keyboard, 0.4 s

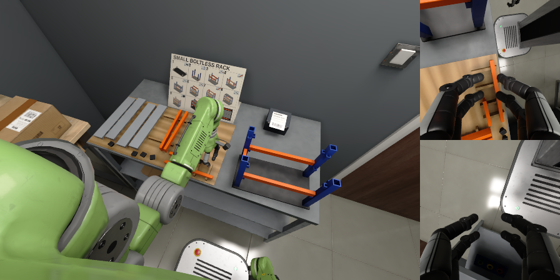R 250 1108 -29, 19 98 -8, -98 19 2, 40, tips 18 -28 147, 18 28 147, -18 28 147, -18 -28 147. L -11 676 374, -3 98 -19, -52 -18 -83, 22, tips 18 19 147, 18 -19 147, -18 -19 147, -18 19 147. Base. Head 20 55. Camera 1625, 0 82 57, 100 0 0

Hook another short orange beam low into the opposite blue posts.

L> a21 f35 s7 k1 q10 j4
